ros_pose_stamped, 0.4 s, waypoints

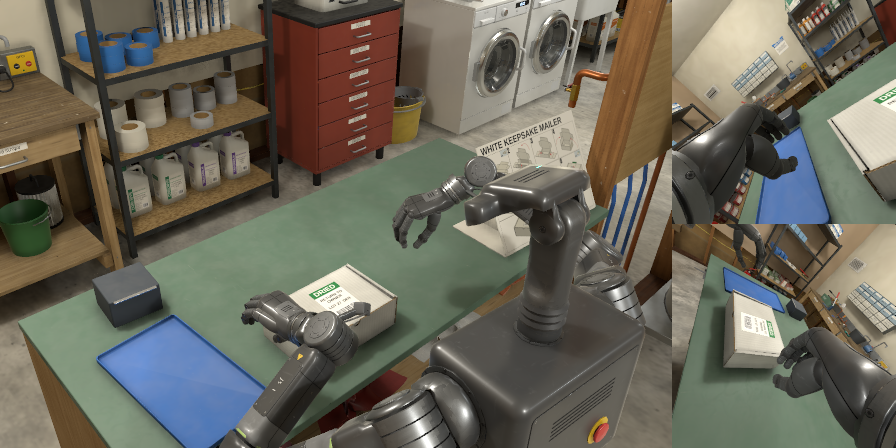R 499 -225 1031, 11 24 -97, 40 88 26, 16, tips 15 31 125, 21 63 125, 4 62 126, -13 63 122, -27 65 109. L 453 179 1024, 52 5 -85, -85 -8 -53, 37, tips 15 -21 124, 21 -73 126, 4 -73 125, -12 -73 122, -27 -75 110. Base. Camera -368 648 1869, 67 -51 -54, -60 -80 1
right_pose: {position: {x: 0.4985, y: -0.2251, z: 1.0309}, orientation: {x: 0.211, y: 0.969, z: 0.128, w: 0.028}}
right_gripper: {position: 0.0164}
right_thumb: {thumb_x: 0.0147, thumb_y: 0.0310, thumb_z: 0.1246}
right_index: {index_x: 0.0208, index_y: 0.0627, index_z: 0.1252}
right_middle: {middle_x: 0.0044, middle_y: 0.0622, middle_z: 0.1257}
right_ring: {ring_x: -0.0126, ring_y: 0.0628, ring_z: 0.1221}
right_little: {little_x: -0.0275, little_y: 0.0654, little_z: 0.1091}
left_pose: {position: {x: 0.4526, y: 0.1793, z: 1.0244}, orientation: {x: -0.712, y: 0.646, z: -0.186, w: 0.202}}
left_gripper: {position: 0.0368}
left_thumb: {thumb_x: 0.0148, thumb_y: -0.0209, thumb_z: 0.1245}
left_index: {index_x: 0.0210, index_y: -0.0729, index_z: 0.1258}
left_middle: {middle_x: 0.0040, middle_y: -0.0725, middle_z: 0.1252}
left_ring: {ring_x: -0.0121, ring_y: -0.0727, ring_z: 0.1215}
left_little: {little_x: -0.0273, little_y: -0.0754, little_z: 0.1097}
base: {forward: 0.0000, left: 0.0000, turn_left: 0.000}

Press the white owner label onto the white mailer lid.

finished: true
